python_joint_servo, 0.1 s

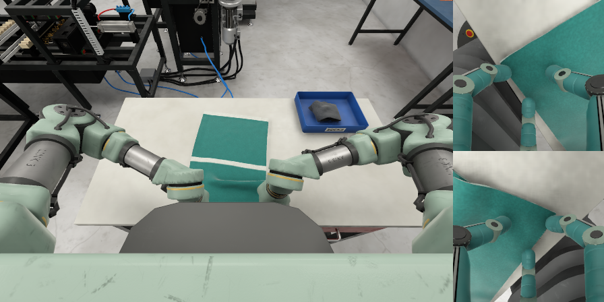R joints 68 34 -112 132 -156 94 72, 286 -134 871, 0 0 -100, -100 -8 0, 46, tips 0 -31 146, 27 16 147, -27 16 147. L joints 69 25 -116 132 -157 96 92, 266 91 871, 0 1 -100, 100 9 0, 46, tips 0 31 147, 27 -16 147, -26 -15 147. Torso joints 484. Base. Head 0 57. Camera 95 -1 1506, 54 0 -84, 0 -100 0
right.servo_j([1.184, 0.601, -1.949, 2.307, -2.715, 1.647, 1.257])
right.gripper.move(0.046)
right.move_thumb(0.000, -0.031, 0.146)
right.move_index(0.027, 0.016, 0.147)
right.move_middle(-0.027, 0.016, 0.147)
left.servo_j([1.211, 0.428, -2.018, 2.311, -2.735, 1.676, 1.604])
left.gripper.move(0.046)
left.move_thumb(0.000, 0.031, 0.147)
left.move_index(0.027, -0.016, 0.147)
left.move_middle(-0.026, -0.015, 0.147)
torso.move(0.484)
base.move(0.000, 0.000, 0.000)
head.move(0.000, 1.000)

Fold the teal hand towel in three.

right.servo_j([1.158, 0.598, -1.962, 2.280, -2.746, 1.629, 1.255])
right.move_middle(-0.027, 0.016, 0.146)
left.servo_j([1.187, 0.430, -2.030, 2.285, -2.759, 1.658, 1.604])
left.move_thumb(0.000, 0.031, 0.146)
left.move_index(0.027, -0.015, 0.147)
left.move_middle(-0.027, -0.015, 0.146)
